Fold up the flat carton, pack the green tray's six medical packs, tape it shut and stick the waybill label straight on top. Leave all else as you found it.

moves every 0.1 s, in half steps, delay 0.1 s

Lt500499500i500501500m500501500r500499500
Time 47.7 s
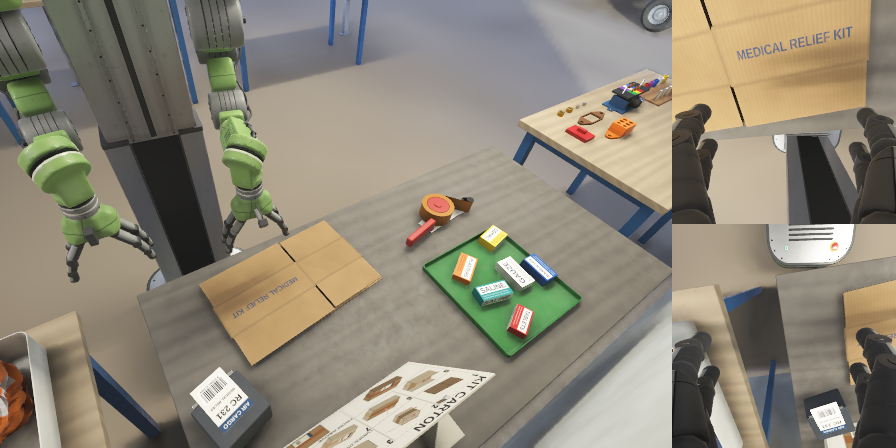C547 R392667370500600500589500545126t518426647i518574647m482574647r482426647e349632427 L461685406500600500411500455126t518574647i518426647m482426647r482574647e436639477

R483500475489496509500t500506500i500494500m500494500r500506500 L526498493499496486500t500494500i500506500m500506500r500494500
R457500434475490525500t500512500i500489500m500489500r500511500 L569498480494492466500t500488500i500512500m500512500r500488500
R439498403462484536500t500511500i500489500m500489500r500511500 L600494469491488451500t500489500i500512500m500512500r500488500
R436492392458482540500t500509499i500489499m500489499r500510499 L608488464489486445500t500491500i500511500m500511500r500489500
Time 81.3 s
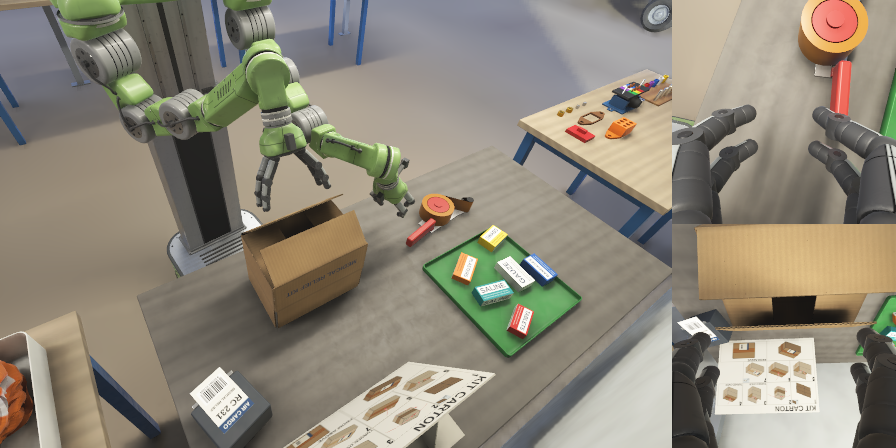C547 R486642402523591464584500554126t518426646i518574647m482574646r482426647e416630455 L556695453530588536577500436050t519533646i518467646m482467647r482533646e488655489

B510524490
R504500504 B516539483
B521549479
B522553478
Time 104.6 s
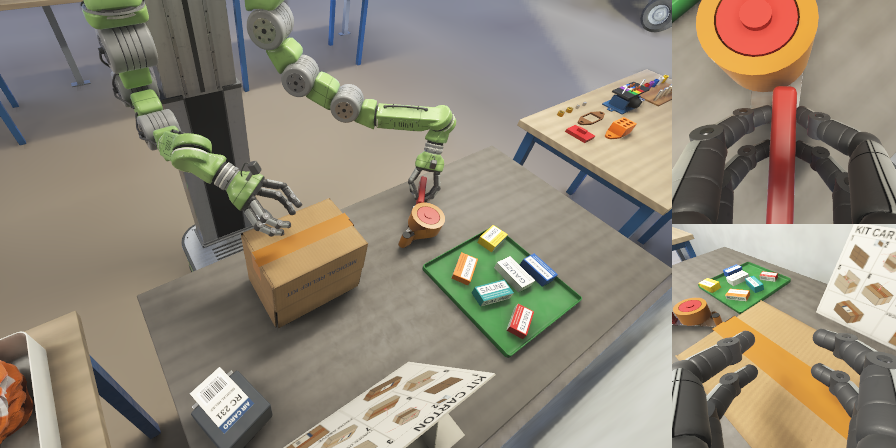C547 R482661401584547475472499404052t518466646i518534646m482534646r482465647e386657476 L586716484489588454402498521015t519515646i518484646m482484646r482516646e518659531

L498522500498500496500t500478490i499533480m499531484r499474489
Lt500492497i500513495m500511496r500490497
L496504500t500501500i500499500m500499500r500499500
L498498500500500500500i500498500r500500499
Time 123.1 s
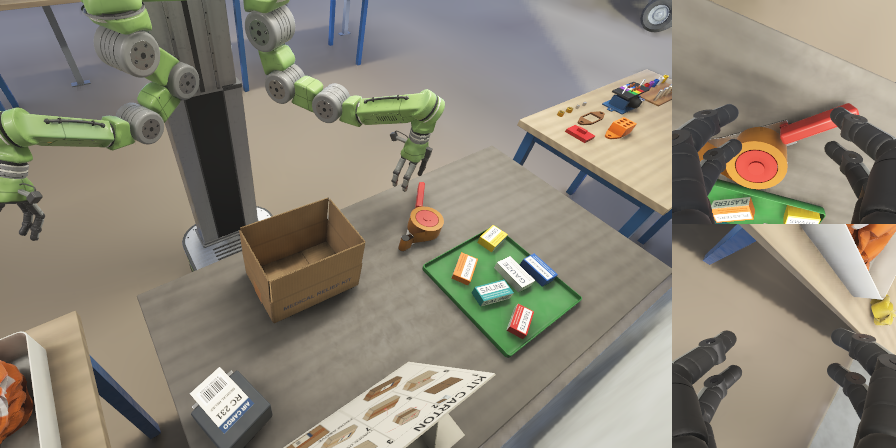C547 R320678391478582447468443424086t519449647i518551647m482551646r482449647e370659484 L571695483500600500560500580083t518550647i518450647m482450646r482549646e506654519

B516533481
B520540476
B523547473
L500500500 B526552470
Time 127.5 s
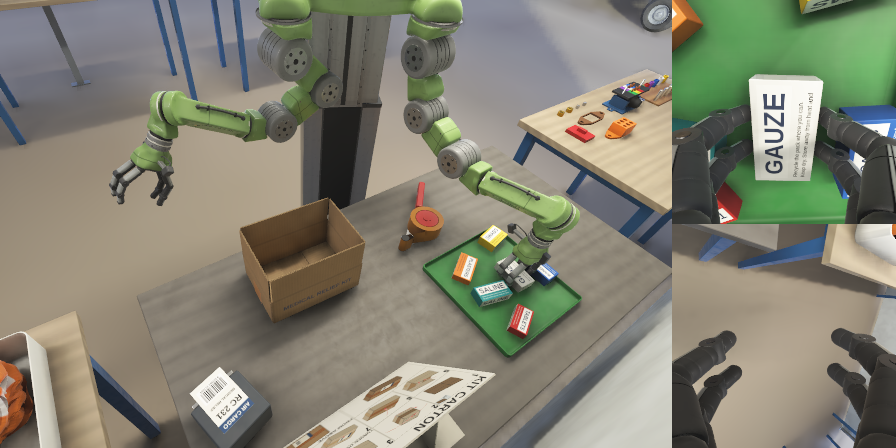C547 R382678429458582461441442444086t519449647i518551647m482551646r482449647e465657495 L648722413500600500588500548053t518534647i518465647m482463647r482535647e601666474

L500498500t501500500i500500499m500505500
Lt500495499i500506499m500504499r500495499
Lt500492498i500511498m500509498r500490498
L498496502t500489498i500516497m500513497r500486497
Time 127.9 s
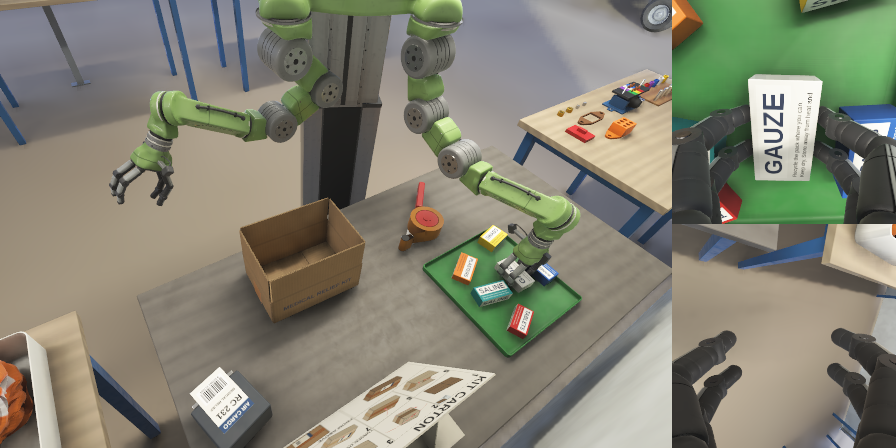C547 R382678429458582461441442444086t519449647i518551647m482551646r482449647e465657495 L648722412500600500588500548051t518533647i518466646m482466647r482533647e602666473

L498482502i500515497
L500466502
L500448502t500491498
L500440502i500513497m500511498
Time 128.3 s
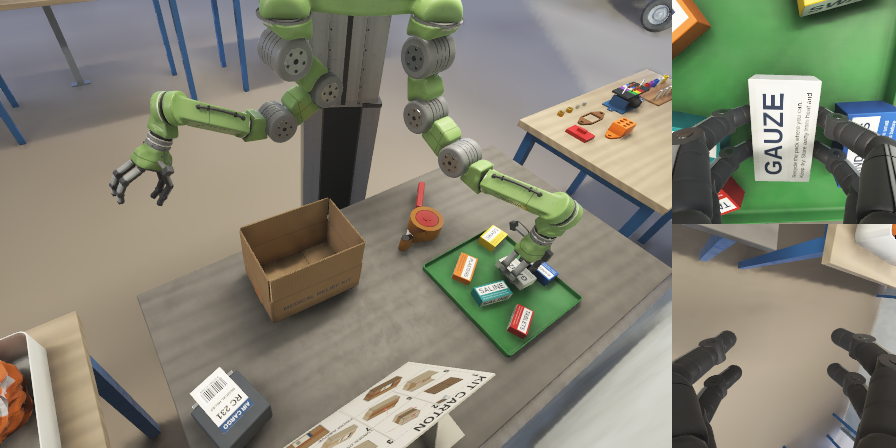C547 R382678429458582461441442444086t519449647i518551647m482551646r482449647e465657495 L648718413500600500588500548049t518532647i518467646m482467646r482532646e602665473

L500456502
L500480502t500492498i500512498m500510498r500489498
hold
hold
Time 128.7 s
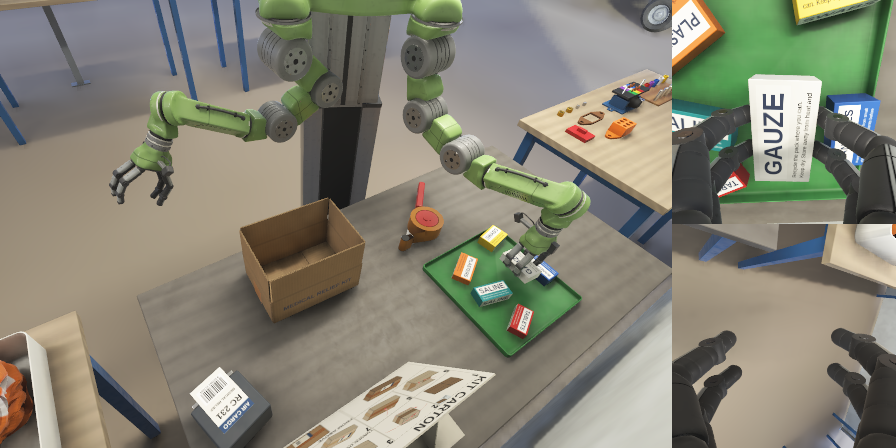C547 R382678429458582461441442444086t519449647i518551647m482551646r482449647e465657495 L648710413500600500588500548049t518532646i518467646m482467646r482532646e602661473

Li500513497m500511498
hold
L500498502
Lt500491498i500514497m500512498r500488497
hold
L500498502
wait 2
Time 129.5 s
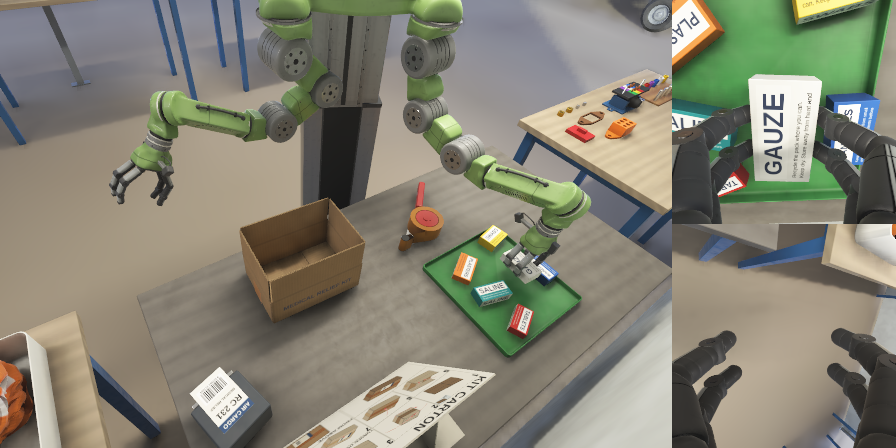C547 R382678429458582461441442444086t519449647i518551647m482551646r482449647e465657495 L648710413500600500588500548049t518532646i518467646m482467646r482532646e602661473

L459480476500512500500
L416462452500524500500
L393450436500532500500
L393448438500532500500
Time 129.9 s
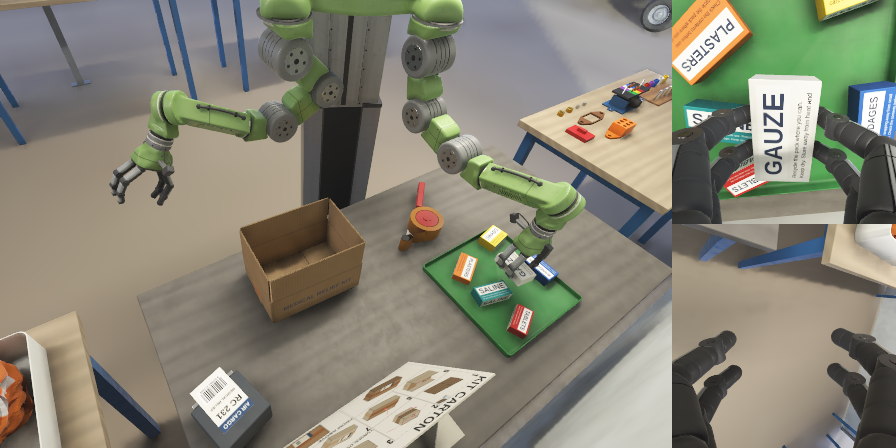C547 R382678429458582461441442444086t519449647i518551647m482551646r482449647e465657495 L638706406500600500592500539049t518532646i518467646m482467646r482532646e599660471

L397444438500532500500
L399442441500532502500
L401442443500532502500
L399440445498530502500
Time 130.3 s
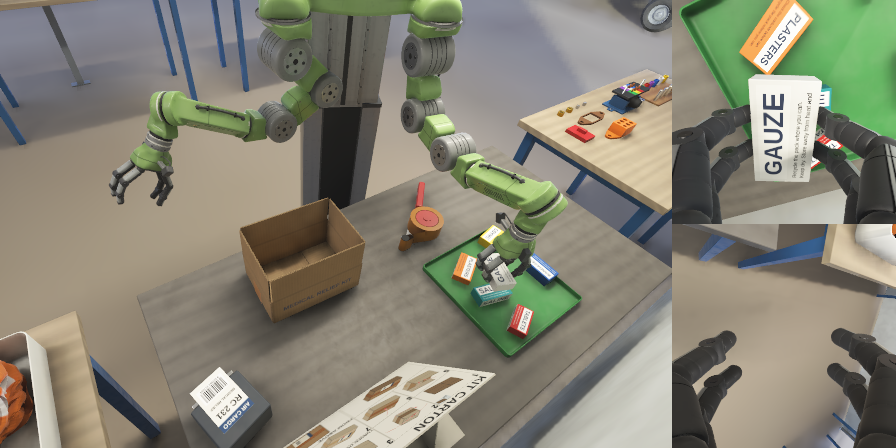C547 R382678429458582461441442444086t519449647i518551647m482551646r482449647e465657495 L617695393500600500599500517049t518532646i518467646m482467646r482532646e591653464

L396440450500530500500
Re500502500 L394440454500530502500e458442466
Re500504500 L392442456500530502500e456438468
L390444460500530502500
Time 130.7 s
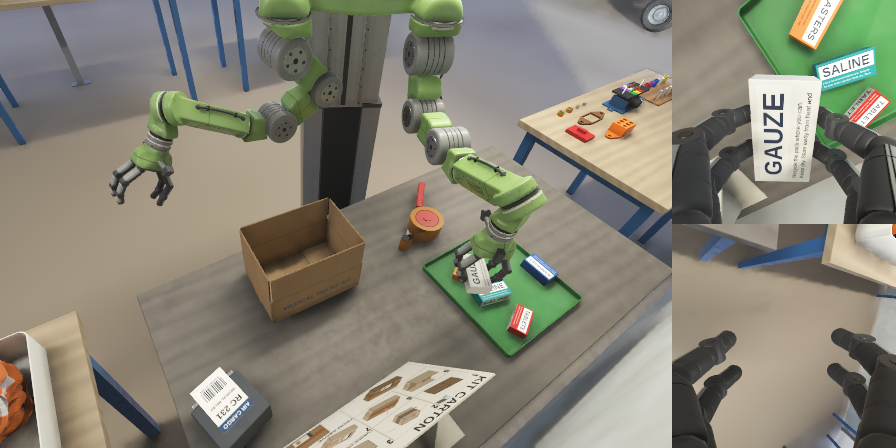C547 R382678429458582461441442444086t519449647i518551647m482551646r482449647e465658495 L596683383500600500600500495049t518532646i518467646m482467646r482532646e583643457

L388446466500530500500
L387448470498530500500
L383450476498530502500
L381452480500530502500
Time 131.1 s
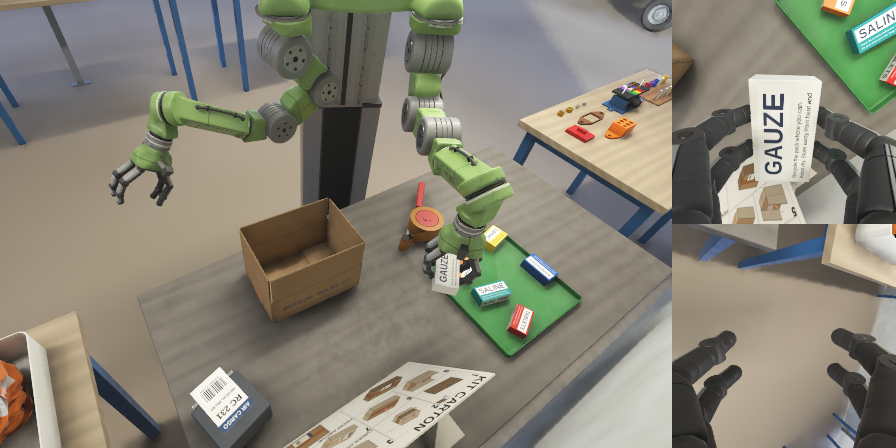C547 R382678429458582461441442444086t519449647i518551647m482551646r482449647e465658495 L572672376501600500597499474049t518532646i518467646m482467646r482532646e572632450

L381456486500530502500
L378460492500530500500
L376466497498528500500
L376468503498528502500
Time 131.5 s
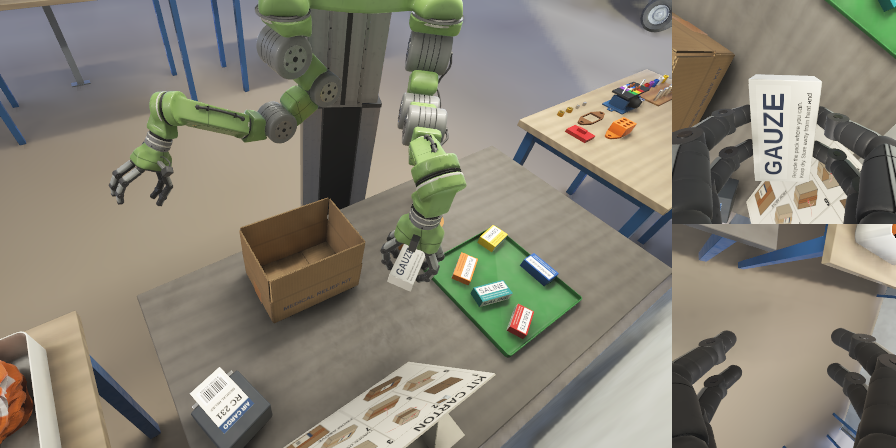C547 R381678429458582461441442444086t519449647i518551647m482551646r482449647e465658495 L547664373501600501589499454049t518532646i518467646m482467646r482532646e561624446

L375474509500528502500
L375480515500528502500e436482493
L377486523500528502500
L378492532500528502500
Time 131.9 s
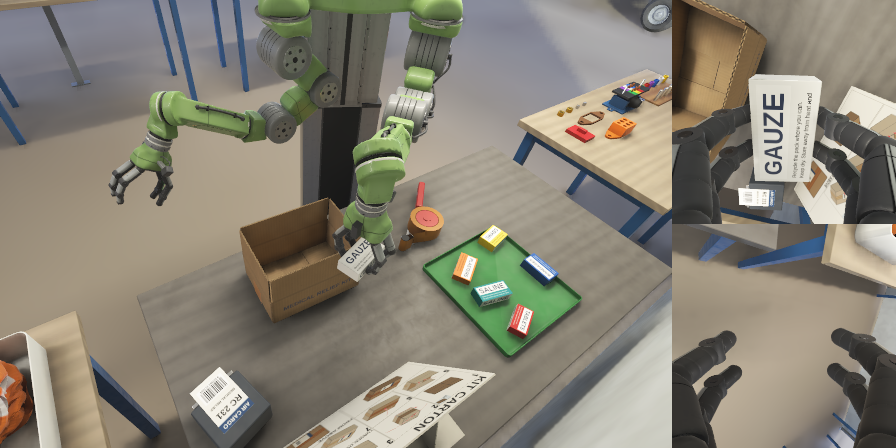C547 R381678429458582461441442444086t519449647i518551647m482551646r482449647e465658495 L521660374500600500578500437049t518532646i518467646m482467646r482532646e547618444

L380496540498528500500
L383506548498526500500
L389514556500526502500
L396528565500526502500
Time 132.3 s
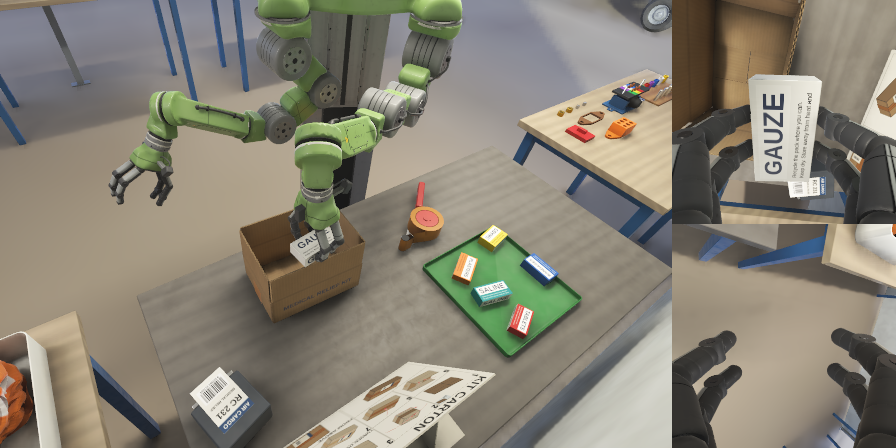C547 R381678429458582461441443444086t519449647i518551647m482551646r482449647e465658495 L496660382501600500564499424049t518532646i518467646m482467646r482532646e534616447

L408546571500526502500
L424556572500522500500
L455538548500514500500
L485514521
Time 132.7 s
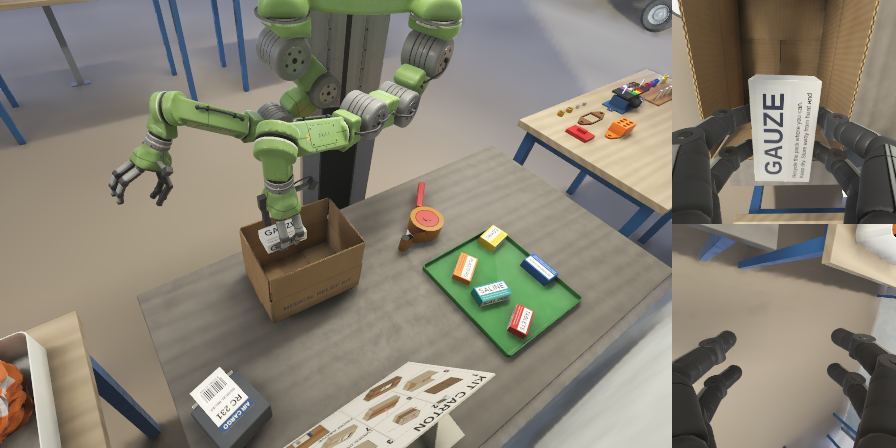C547 R381678429458582461441443444086t519449647i518551647m482551646r482449647e465658495 L478669396501600500551499414049t518532646i518467646m482467646r482532646e525623455

hold
hold
hold
L502498502500500502500
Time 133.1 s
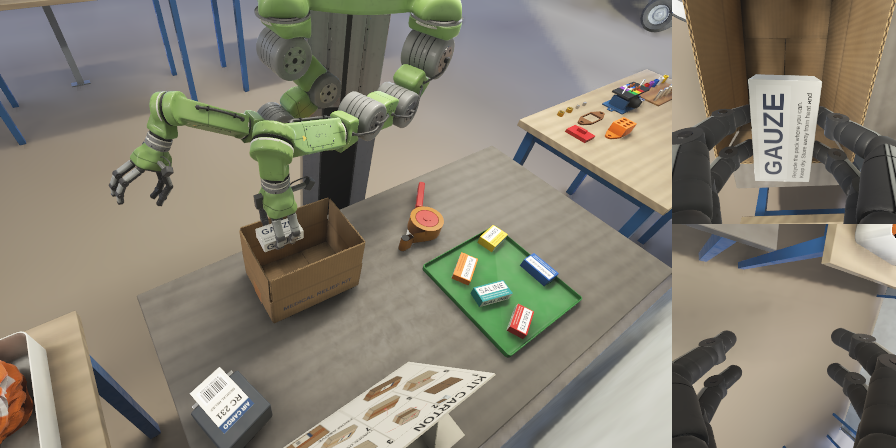C547 R382678429458582461441442443086t519449647i518551647m482551646r482449647e465658495 L477670397501600500550500413049t518532646i518467646m482467646r482532646e524625456

L502522502
L504568502
L506606502
L506620502
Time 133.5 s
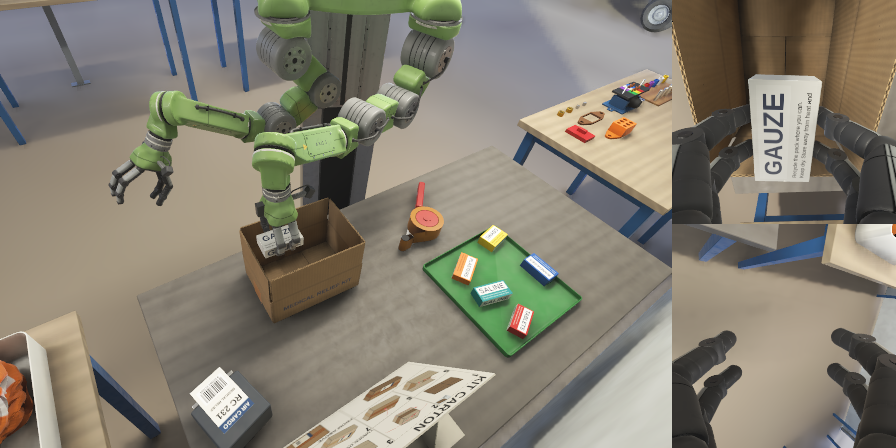C547 R381678429458582461441442444086t519449647i518551647m482551646r482449647e465658495 L477679397500600500550500413049t518532646i518467646m482467646r482532646e524629456

L502622502
L502624502
L502614502
L502600502
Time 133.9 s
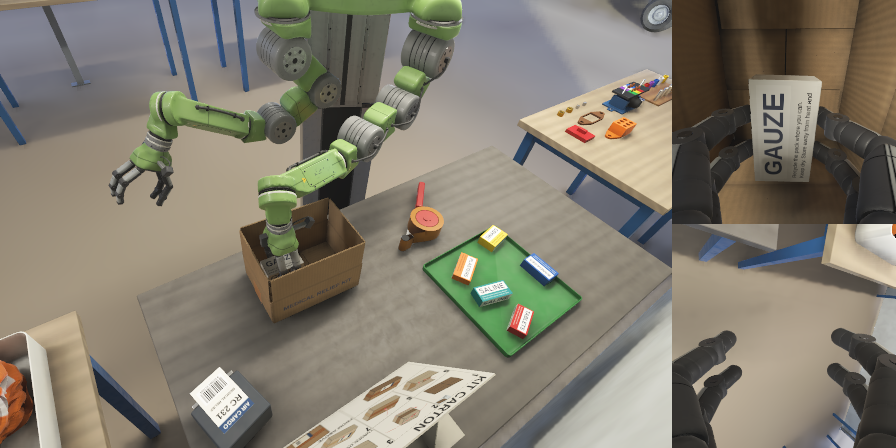C547 R381678429458582461441442444086t519449647i518551647m482551646r482449647e465658495 L478704397500600501550500413049t518532646i518467646m482467646r482532646e525642457

L500578502
L500556502i501514497m501512498r501488498
L502532502t500495499i501507499m501506499r501494499
L502512502t499500500i500501500m500501500r500499500
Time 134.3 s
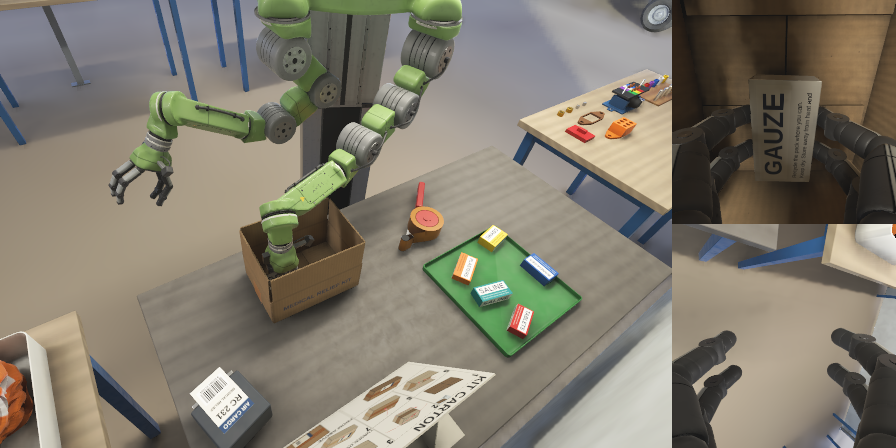C547 R381678429458582461441442444086t519449647i518551647m482551646r482449647e465658495 L478720397500600500550500413049t518532646i518467646m482467646r482532646e525647457

Lt500501500i500499500m500499500r500501500
Lt500502500i500499500m500498500r500501500
Lt500502500i500498500m500498500r500502500
Lt500502500i500497500m500498500r500503500
Lt500505500i500495500m500495500r500506500
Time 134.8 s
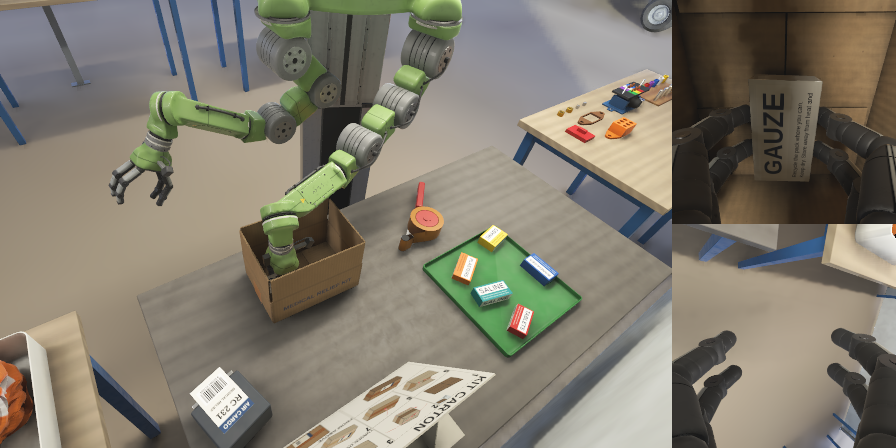C547 R381678429458582461441442444086t519449647i518551647m482551646r482449647e465658495 L478721397500600500550500413054t518535647i518465646m482464646r482534646e525648457

Li500496500m500496500r500505500
hold
hold
hold
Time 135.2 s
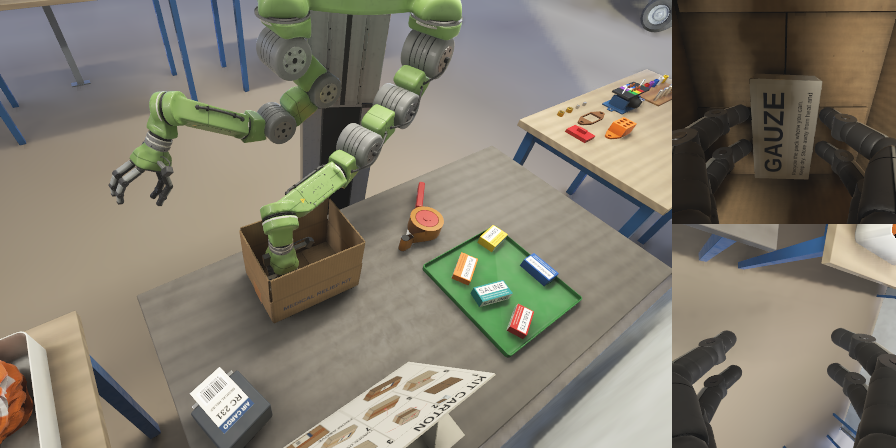C547 R381678429458582461441443444086t519449647i518551647m482551646r482449647e465658495 L478720397500600500550500413063t518540646i518460646m482460646r482540646e525648457

hold
hold
hold
L504498504
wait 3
L502462502
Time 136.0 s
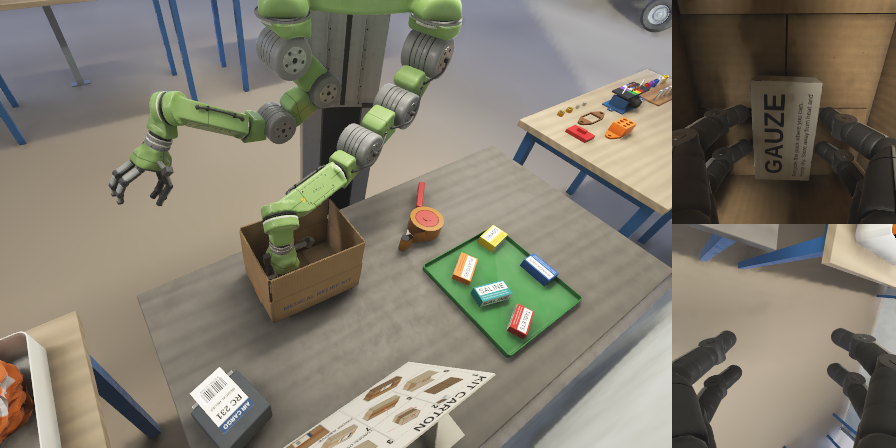C547 R381678429458582461441442444086t519449647i518551647m482551646r482449647e465658495 L478720397500600500550500413063t518540646i518460646m482460646r482540646e526648457

L502424502
L500388502
L502370504e494460494
L502358502
